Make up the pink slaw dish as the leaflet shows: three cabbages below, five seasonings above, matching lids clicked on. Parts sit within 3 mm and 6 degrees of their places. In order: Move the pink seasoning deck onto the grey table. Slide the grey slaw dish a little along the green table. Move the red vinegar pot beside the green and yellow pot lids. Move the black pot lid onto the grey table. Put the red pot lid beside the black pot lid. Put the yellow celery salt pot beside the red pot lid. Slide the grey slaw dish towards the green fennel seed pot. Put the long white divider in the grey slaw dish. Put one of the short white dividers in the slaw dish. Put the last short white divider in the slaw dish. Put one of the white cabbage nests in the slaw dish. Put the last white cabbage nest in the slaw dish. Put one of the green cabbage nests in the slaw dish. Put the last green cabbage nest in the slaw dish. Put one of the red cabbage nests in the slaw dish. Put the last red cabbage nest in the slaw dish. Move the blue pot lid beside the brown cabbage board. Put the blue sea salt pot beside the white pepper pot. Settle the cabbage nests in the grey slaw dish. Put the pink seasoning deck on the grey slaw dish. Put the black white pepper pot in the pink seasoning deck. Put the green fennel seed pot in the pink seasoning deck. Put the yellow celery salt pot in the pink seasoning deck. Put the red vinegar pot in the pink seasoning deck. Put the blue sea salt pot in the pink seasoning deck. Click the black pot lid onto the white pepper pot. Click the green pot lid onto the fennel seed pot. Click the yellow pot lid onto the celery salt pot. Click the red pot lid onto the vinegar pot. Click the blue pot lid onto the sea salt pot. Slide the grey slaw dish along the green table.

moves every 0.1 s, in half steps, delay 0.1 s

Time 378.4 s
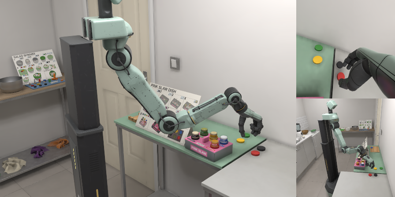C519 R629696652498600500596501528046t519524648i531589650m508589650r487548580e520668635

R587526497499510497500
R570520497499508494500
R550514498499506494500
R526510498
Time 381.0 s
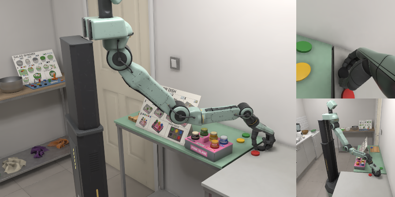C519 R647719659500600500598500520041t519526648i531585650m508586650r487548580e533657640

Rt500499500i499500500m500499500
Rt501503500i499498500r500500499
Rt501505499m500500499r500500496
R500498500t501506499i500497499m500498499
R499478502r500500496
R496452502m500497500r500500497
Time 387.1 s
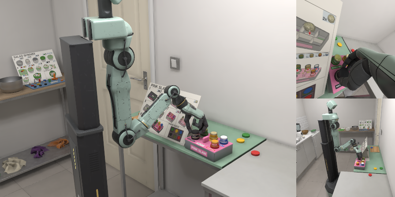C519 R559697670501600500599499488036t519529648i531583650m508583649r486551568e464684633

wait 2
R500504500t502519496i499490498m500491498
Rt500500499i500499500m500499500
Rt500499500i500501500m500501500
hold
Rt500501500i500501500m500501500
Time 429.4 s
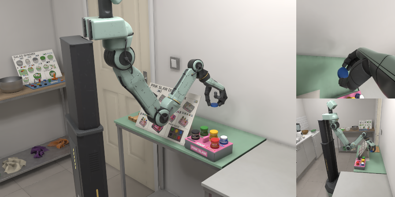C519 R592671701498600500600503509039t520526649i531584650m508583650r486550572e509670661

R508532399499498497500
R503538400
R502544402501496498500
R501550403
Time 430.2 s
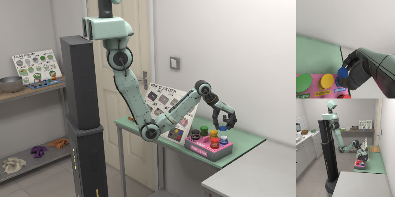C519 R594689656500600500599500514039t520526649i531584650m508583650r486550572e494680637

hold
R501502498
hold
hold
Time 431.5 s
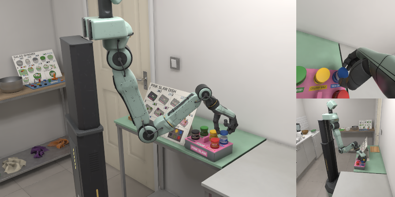C519 R594691653500600500599500514039t520526649i531584650m508583650r486550572e493680637

R500508500503500499500
R501516498
R501518498
R500516500
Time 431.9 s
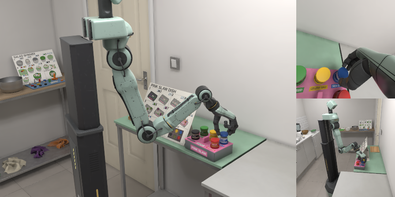C519 R595693653500600501599500514039t520526649i531584650m508583650r486550572e492680636

R500516500
R500514500
R500508500
hold
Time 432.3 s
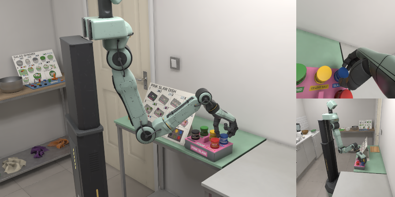C519 R595696653500600501599500514039t520526649i531584650m508583650r486550572e491681636

hold
Rt502515497i499494499m500492497
Rt503527493i498488498m499486495
Rt504538488i498483496m499481493r500500499
Rt504538487i498482495r500501497
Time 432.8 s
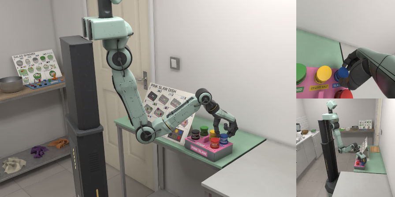C519 R595696653500600501599500514036t520527648i531583650m508582649r486550572e491681636

R500508500
R500514500i497482495r500501497
R500520500
R500524500
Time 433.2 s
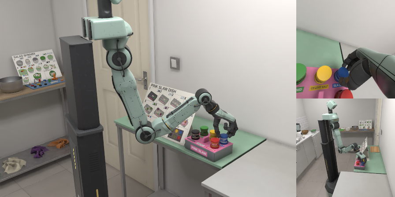C519 R595696653501600501599499514035t520528648i531583650m508581649r486551568e490681636

R500526500
R500528500
hold
hold
R500522500
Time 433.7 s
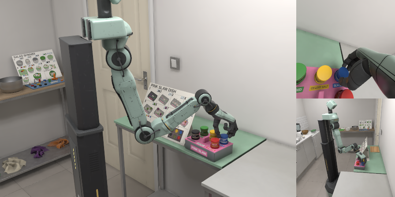C519 R595697653502600501599498514035t520528648i531583650m508581649r486552567e490681636

R500516500
R500510500
R500506500
R500504500
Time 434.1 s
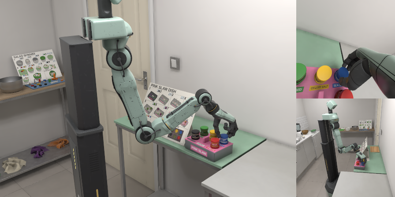C519 R595696653501600501599499514035t520528648i531583650m508581649r486552567e490681636

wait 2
R499504502t501520495i499491498m500491497
R500502500t500499500i500499500m500499500
R500502500i500501500m500501500
hold
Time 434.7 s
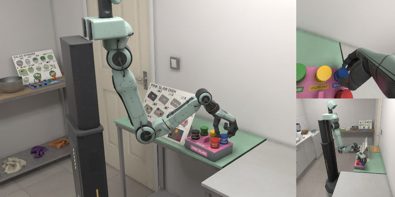C519 R595696653500600501599500514038t520526648i531583650m508582649r486552567e491681636

Rt500501500i500501500m500501500
Rt500500499i500501500m500501500
Rt500496500i500505500m500505500r500500501
R500498500t500494500i499508500m500508500r500498505
R500478500t500496500i499506500r500497508
R498456499t500499500i500502500m500503500r500497508
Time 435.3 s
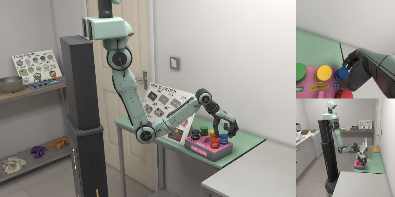C519 R595696653500600501599500514050t520521648i531591650m508589649r486550571e491681636

R495446487503508502500i500499500r500499506
R488448472509518504500r500500504
R481472460511524505500
R480498452513528506500r500500502
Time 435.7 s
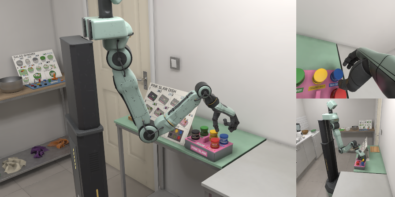C519 R593686650499600504600500507051t520521648i531591650m508591649r486548578e495680636

R478508451515530506500
R475510451515530506500
R477512453514530507500
R477512455513530506500
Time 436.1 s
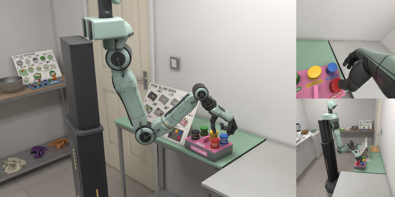C519 R588686640498599516599505485051t520521648i531591650m508591649r486548580e490681633

R473512462513530506500
R471510468513530506500
R471510475514530505500
R469510481514530505500
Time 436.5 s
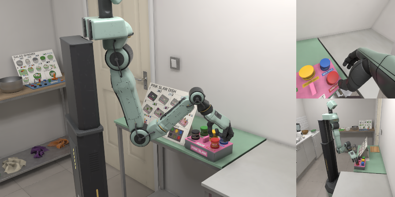C519 R582689632498596528592512463051t520521648i531591650m508591649r486548580e485682631

R466510489514530507500
R465512495514530507500
R462512503513530506500
R462510510513530506500
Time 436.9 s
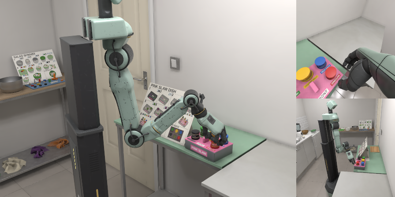C519 R575691629503592539580521444051t520521648i531591650m508591649r486548580e477683631

R459510518515530506500
R457512524515530506500
R456512526514530507500
R455512527514528507500
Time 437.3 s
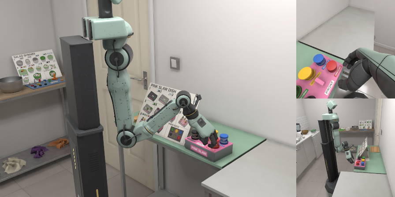C519 R566693634510587548564531430051t520521648i531591650m508591649r486548580e467684633

R456512528515528506500
R459510528514528505500
R464508524511524505500
R473506518509518504500
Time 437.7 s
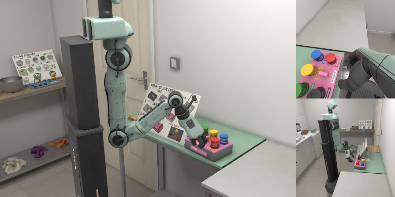C519 R556695640518582554545542421051t520521648i531591650m508591649r486548580e456684634

R486504510506510502500
hold
hold
hold
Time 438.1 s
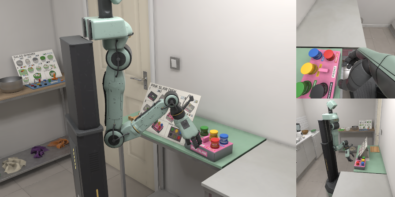C519 R553696643522580556538546419051t520521648i531591650m508591649r486548580e452684633

hold
hold
hold
R500506500
R500518500e502518501
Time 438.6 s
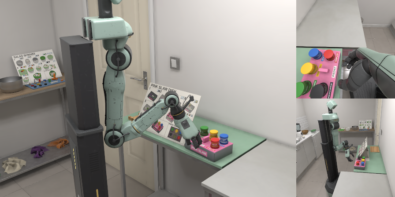C519 R553696643522580556538546420051t520521648i531591650m508591649r486548580e452684633

R500534500e504536501
R500544500e500544500
R500548500e496542499
R500550500e496540499
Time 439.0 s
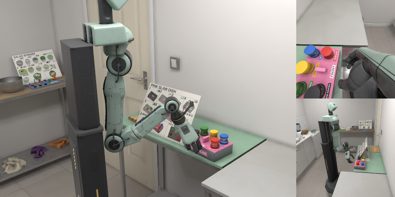C519 R553705643521580556538546420051t520521648i531591650m508591649r486548580e452690633

R500542500e500540500
R500526500e509542501
R500510500
hold
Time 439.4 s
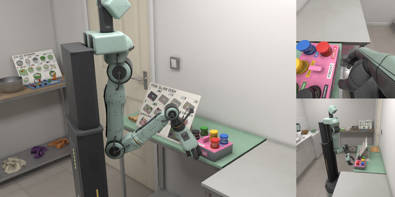C519 R553712643522580556538546420051t520521648i531591650m508591649r486548580e452699633

hold
hold
hold
R502502501t500502500i500498500m501499500
R505502503t500505500i500494500m501495500
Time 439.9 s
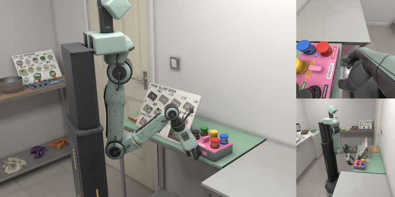C519 R553712643521580556538546420051t520521648i531591650m508591649r486548580e452700633

R507502507t500508500i500491500m500492500
R507504507502498501500t500510500i500490500m500490500
R508506506t500510500i500495500m500490500
R508508506t500508500i500495500m500496500
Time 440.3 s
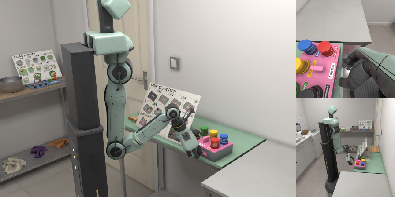C519 R554713644521580556538546420035t520528648i531582650m508583650r486548580e454700633

R509508508499500502500t500502500i500496500m500496500
R510508507t500502500
R508508506t500504499i500497499m500497499r500500499
R507506507t500499500i500499500m500499500r501500500
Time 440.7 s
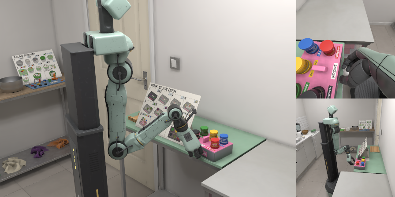C519 R556715645520580556538547420023t520535648i531577650m508577650r486548580e456700633

R507502507t499500500i500499500
R509498508t500506498i500496499m500497499r500500498
R514500512t501515496i499493498m499493497r500500496
R515500513
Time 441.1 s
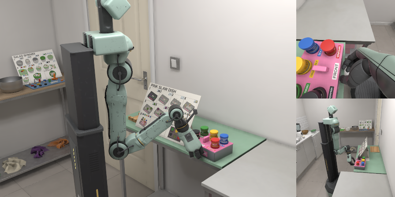C519 R557715646520581556537546420019t520537648i530575650m508575649r487548579e457700633

R515500513t499494502i501503501m500504502r500500502
R517498514i502506502
R520498516i502508502
R525500520i502507501
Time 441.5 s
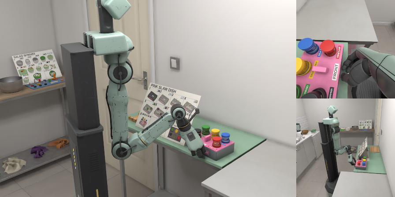C519 R560715649520580556538547420014t519540647i530573649m508575649r487548579e460700633

R529502522i501506501
R530502523
R529500525t501499501
R527500524t502498501i500501501
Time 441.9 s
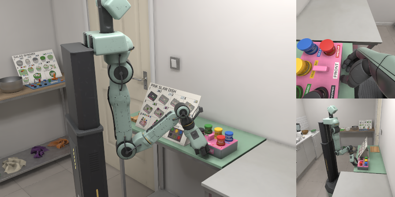C519 R566715653520581556538546420022t518537648i531579650m508576650r487548579e466701634

R525500520i500499501
R522500517i500499500
R517500514i500498500
R512500511t503498500i500498499
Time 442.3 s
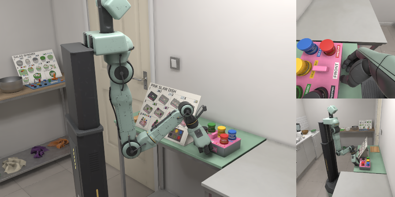C519 R571715657520581556538546420022t518536649i531579651m508576650r487548579e472700635

hold
R507498505i501498499
Rt503499501
Ri500498500
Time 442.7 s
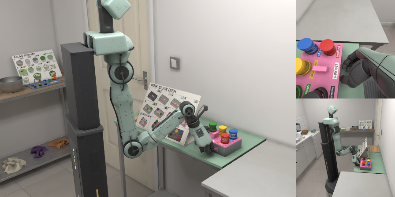C519 R573715658520581556538547420023t518535648i531577650m508576650r487548579e473700635

Rt503500501i500498500
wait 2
Ri500499499
Rt503500500
R504500505
R509500508
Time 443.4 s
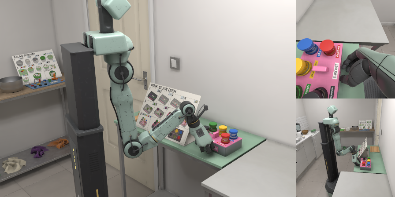C519 R573715658520580556538547420021t519536649i531576649m508576650r487548579e473700635

R514502512t504500500
R517502514
R522500517
R527500524i499500501
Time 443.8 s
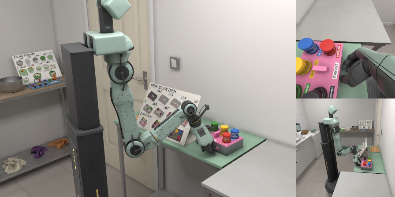C519 R575715661520580556538547420021t520536649i531575649m508576650r487548579e475700636

R534500528
R537500530i500501501
R538500533t502500499
R541498535
